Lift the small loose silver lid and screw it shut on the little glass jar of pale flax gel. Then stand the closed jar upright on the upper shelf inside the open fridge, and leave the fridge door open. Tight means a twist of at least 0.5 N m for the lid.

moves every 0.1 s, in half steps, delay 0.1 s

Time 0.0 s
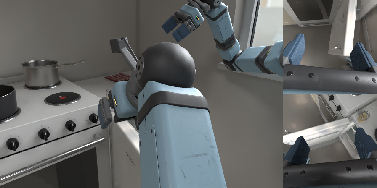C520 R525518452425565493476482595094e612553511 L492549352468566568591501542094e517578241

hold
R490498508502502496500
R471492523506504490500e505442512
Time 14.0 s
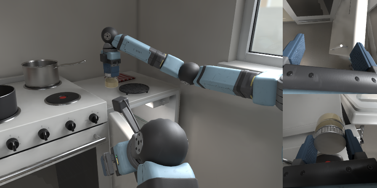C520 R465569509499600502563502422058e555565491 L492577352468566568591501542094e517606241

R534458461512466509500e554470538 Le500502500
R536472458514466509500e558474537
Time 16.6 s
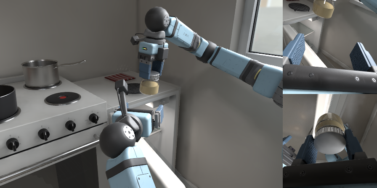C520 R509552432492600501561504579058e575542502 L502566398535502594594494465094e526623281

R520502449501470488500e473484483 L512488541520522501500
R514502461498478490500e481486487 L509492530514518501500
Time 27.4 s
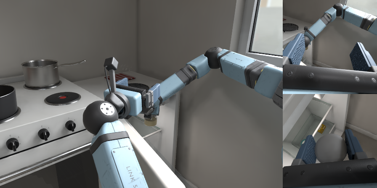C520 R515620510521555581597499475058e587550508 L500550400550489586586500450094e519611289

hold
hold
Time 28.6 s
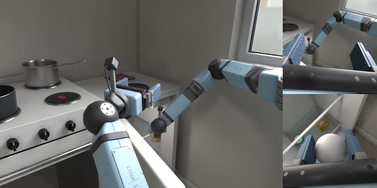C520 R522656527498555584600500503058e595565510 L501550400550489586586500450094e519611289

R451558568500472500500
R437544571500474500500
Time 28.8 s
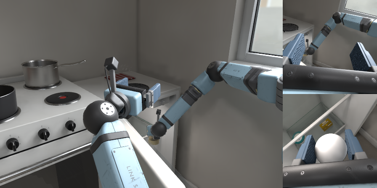C520 R518664535489554583599500513058e592568509 L501550400550489586586500450094e519611289

R425526569500474500500
R419514566500476500500e449514478
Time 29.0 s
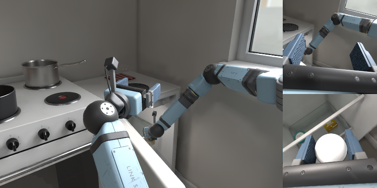C520 R512670543481554582597500522058e588571508 L501550400550489586586500450094e519611289

R415506564500478500500
R411500564500478500500
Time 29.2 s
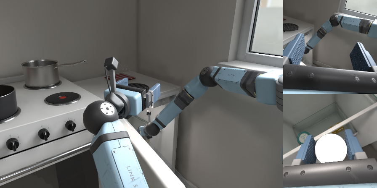C520 R503672550474555580595499531058e582573505 L501550400550489586586500450094e519611289

R413500562498478502500
R417500560500480502500
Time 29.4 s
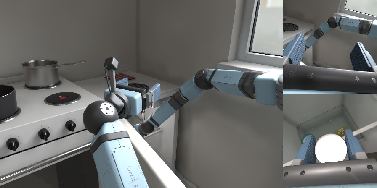C520 R494673557468555577592499539058e576576502 L500550400550489586586500450094e519611289

R428500551500484500500
R440500539500486500500
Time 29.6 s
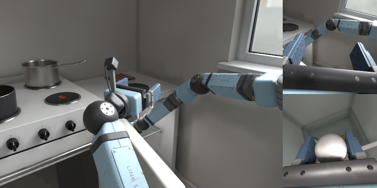C520 R485673564462555574589500546058e570581498 L501550400550489586586500450094e519611289

R459506526
R475514515500496502500
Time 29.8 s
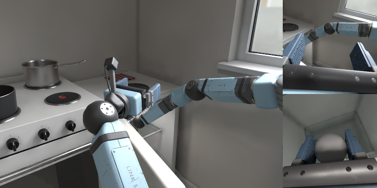C520 R478674569458555572586500551058e564586492 L500550400550489586586500450094e519611289

R488518507500496502500
R496518504
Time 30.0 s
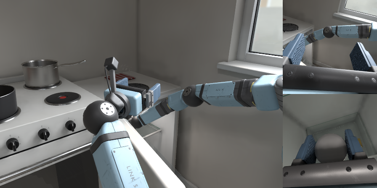C520 R476676570456555571585500552058e561592488 L501550400550489586586500450094e519611289

R498510500
R498508498500500500500
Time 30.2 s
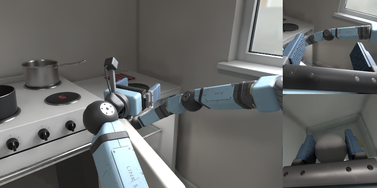C520 R475677571455555571585500553058e559596485 L501550400550489586586500450094e519611289

hold
hold
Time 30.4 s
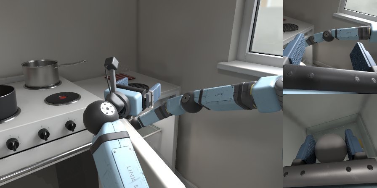C520 R475677571456554571585499553058e559597484 L501550400550489586586500450094e519611289

R500508498498500500530
hold
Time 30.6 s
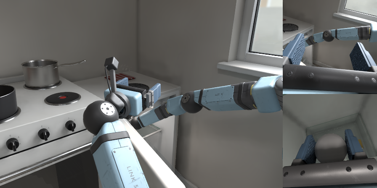C520 R475677571456554571585499553058e559597484 L501550400550489586586500450094e519611289

hold
hold
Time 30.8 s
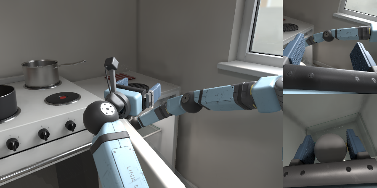C520 R475678571456555571585499553075e559597484 L501550400550489586586500450094e519611289

R500496496
R511488482
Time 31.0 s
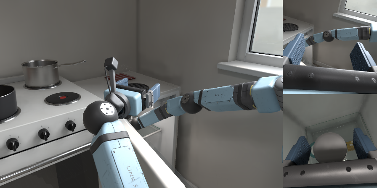C520 R475678571456555571585500553088e559597484 L501550400550489586586500450094e519611289

R521480467
R536474454500502500500
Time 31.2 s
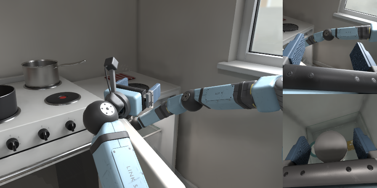C520 R476678569456555571585500553088e561593488 L500550400550489586586500450094e519611289

R553476434500508500500
R569482425500512500500
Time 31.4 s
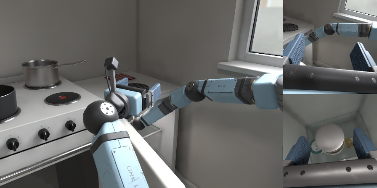C520 R480675564456555571585500552088e567584495 L501550400550489586586500450094e519611289

R579492423500516500500
R583500428500520500500e557474531
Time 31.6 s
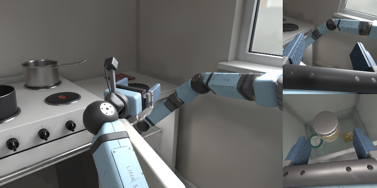C520 R487673556460555573587500549088e575578501 L501550400550489586586500450094e519611289

R579504435500520500500e541476520
R568506445500516500500
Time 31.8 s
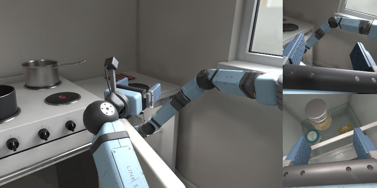C520 R496672548465555576591500542088e581575504 L501550400550489586586500450094e519611289

R552504458500512500500
R533504473500508500500
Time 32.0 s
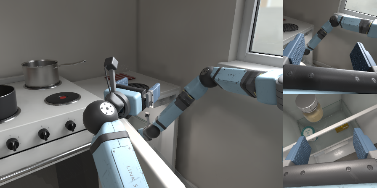C520 R504673542469554578593500536088e585573506 L501550400550489586586500450094e519611289

R515502489
hold
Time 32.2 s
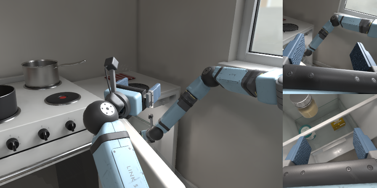C520 R508673538472554579594500534088e587573507 L501550400550489586586500450094e519611289

hold
hold
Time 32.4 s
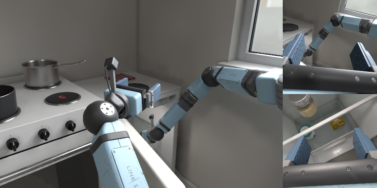C520 R508673538472554579594500533088e587573507 L501550400550489586586500450094e519611289

hold
hold
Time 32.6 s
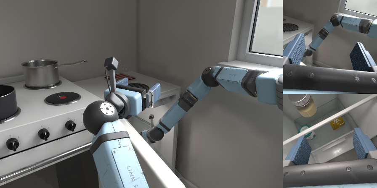C520 R508673538472554579594500533088e587573507 L501550400550489586586500450094e519611289

hold
hold
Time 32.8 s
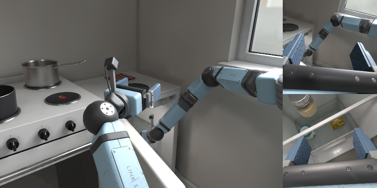C520 R508673538472554579594500533088e587573507 L501550400550489586586500450094e519611289

hold
hold
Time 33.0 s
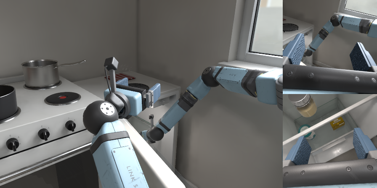C520 R508673538472554579594500533088e587573507 L501550400550489586586500450094e519611289

done
